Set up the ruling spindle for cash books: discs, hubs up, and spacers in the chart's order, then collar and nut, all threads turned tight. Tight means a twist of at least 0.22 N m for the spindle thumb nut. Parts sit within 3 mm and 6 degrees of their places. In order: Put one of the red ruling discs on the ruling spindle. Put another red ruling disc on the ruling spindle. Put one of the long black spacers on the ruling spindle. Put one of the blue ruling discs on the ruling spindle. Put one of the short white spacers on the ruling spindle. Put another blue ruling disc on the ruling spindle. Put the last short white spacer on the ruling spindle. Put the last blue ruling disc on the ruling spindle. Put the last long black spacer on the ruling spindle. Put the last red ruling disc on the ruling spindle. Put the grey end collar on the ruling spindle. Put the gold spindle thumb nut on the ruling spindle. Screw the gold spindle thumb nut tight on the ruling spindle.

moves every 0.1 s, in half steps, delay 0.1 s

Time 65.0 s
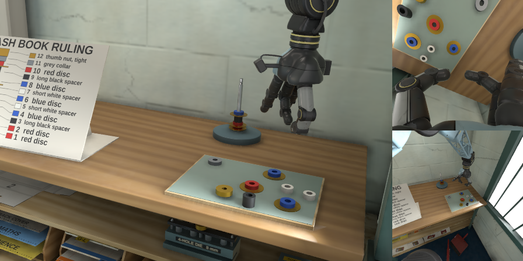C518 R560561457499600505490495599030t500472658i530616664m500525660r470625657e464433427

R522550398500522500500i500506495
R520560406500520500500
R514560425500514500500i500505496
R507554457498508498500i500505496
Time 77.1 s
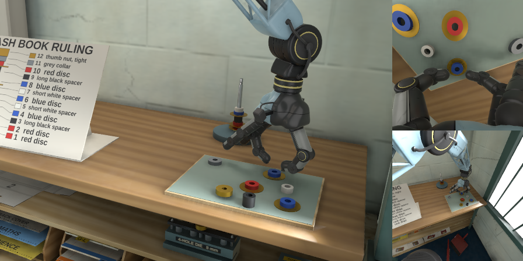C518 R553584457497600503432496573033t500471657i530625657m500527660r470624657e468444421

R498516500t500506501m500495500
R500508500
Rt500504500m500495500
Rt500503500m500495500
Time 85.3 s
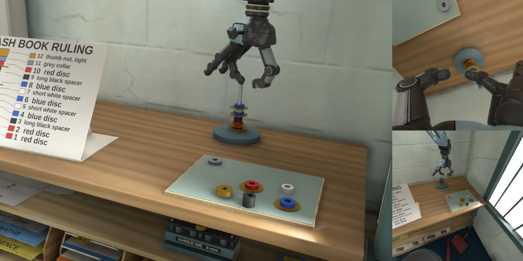C518 R540547504497600503431496572030t500473658i530625657m500526660r470625657e457423447

R524542391
R526540391
R525542393
R525542395
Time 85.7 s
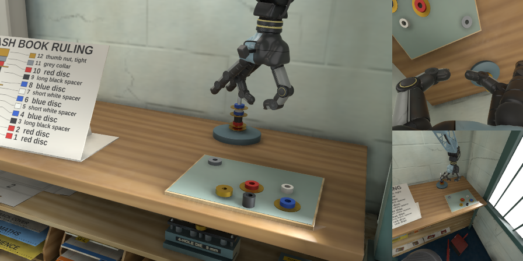C518 R545555482497600503430496572030t500473658i530625657m500526660r470625657e460425434

R525544393500502500500
R525542393
R525542393498502500500
R527542393498502500500
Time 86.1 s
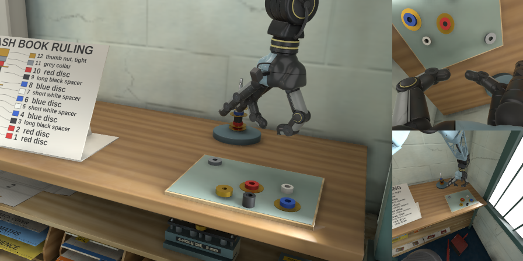C518 R550564461497600504431495572030t500473658i530625657m500526660r470625657e463430423

R526546397
R523552405500504500500
R518554428
R509550459
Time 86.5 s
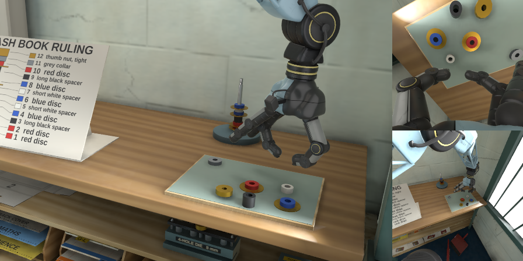C518 R555574441496600503433495574030t500473658i530625657m500526660r470625657e465438412

R503536484
R500516498
R500504500
hold
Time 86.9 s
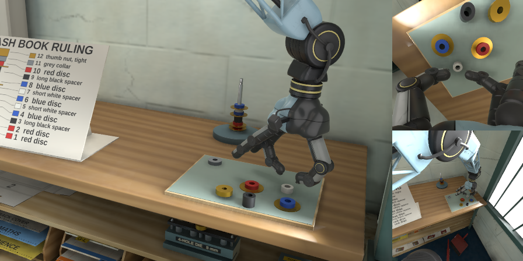C518 R556580437497600503433495574030t500473658i530625657m500526660r470625657e467444410

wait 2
R498510502
R495522503
R495530503
R500524500t500501500m500498500
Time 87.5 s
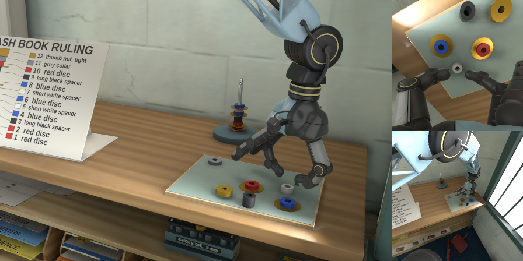C518 R556582437497600503433495574030t500473658i530625657m500526660r470625657e468445410

R500514498t500505500m500494500
R500508500t500508500
Rt500506500m500494500
Rm500494500
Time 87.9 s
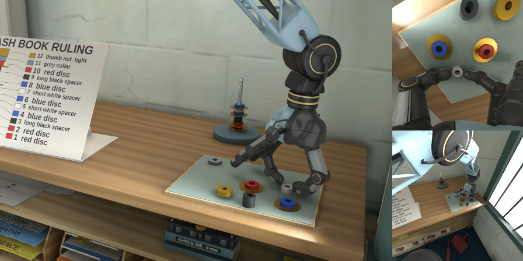C518 R556586437497600503433495574022t500476658i530625657m500521661r470625657e469447410

Rt500502500
Rt500499498i500499501m500498498r500499501
Rt500501497i500495504m500495496r500495504
Ri500493506r500493506
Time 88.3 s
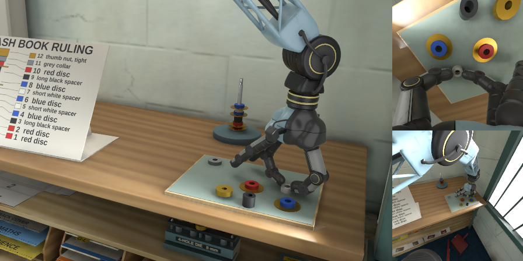C518 R556586438497600503433495574017t500478658i530624657m500518660r470624657e469447410

Rt500504498i500492506m500494498r500492506
R500494500i500492506m500494498r500492506
R500486500t500505498i500492506m500493497r500492506
R497470503t500505498i500492505m500492497r500492505
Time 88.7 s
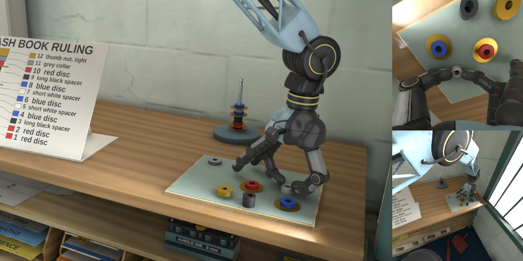C518 R556586438497600503433495574017t500478658i530616664m500518660r470616664e469447410

R496452509i500492505r500492505
R493438531i500492505r500492505
R487432559i500492505m500492496r500492505
R480436584500498500500i500492505r500492505
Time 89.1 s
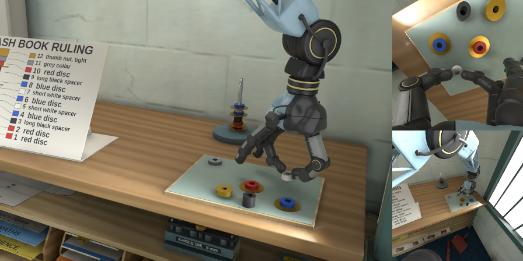C518 R555577440497600503433496574017t500478658i530606670m500518661r470606670e466441411

R477442595i500493504r500493504
R477446597
R479444598
R479444596500498502500
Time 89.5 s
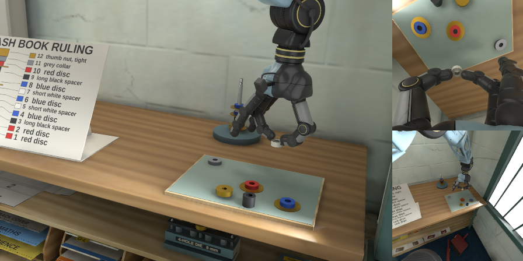C518 R551565458498600503432496573017t500478658i530598675m500518660r470598675e463431420

R477444595
R477446597500498500500
R477446597500498500500
R479448598
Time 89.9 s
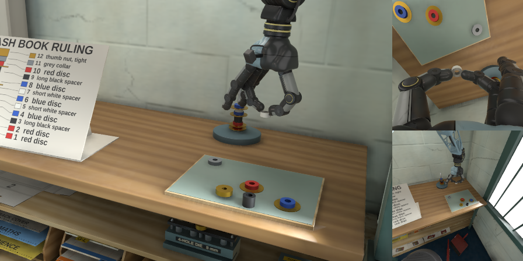C518 R546553479497600503431496572017t500478658i530597676m500517660r470597676e459423433

R480450600502498500500
R480452602
R482452603
R484452601
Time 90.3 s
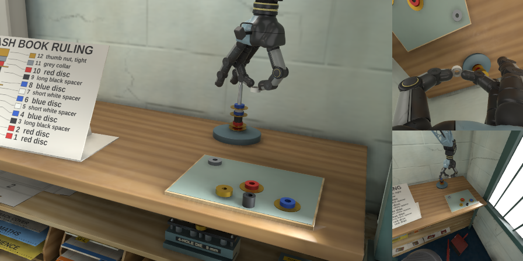C518 R542544497497600503430496572017t500478658i530597676m500517660r470597676e457421441

R486452601
R489456598500502500500
R490468592
R493490572
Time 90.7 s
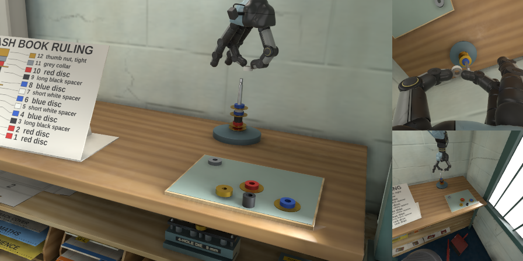C518 R539533519497600503431496572017t500478658i530597676m500517660r470597676e454422455

R497516542
R499522516
R499514504
hold
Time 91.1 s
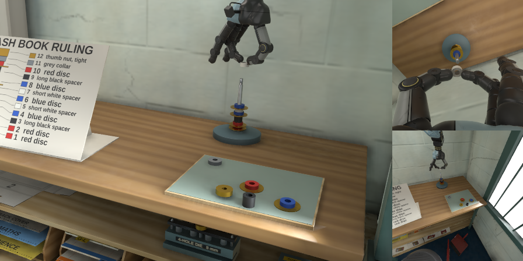C518 R538536527497600503431496572017t500478658i530597676m500518660r470597676e455425459

hold
hold
hold
R496518499
R491534496
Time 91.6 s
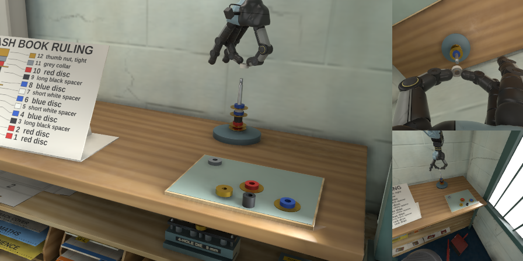C518 R538536527497600503431496572017t500478658i530597676m500517660r470597676e455425459

R493540496
R497528497e510512494
R498522500
R500518500500502500500
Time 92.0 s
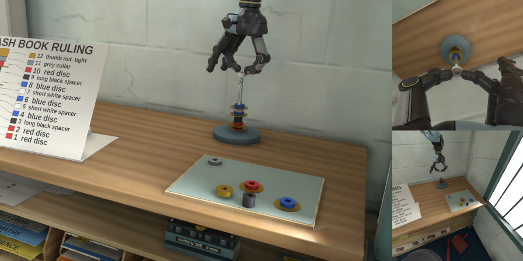C518 R537542527497600503431496572017t500478658i530597676m500518660r470597676e456427459

R500522500
R500530500
R500538498
R500544500
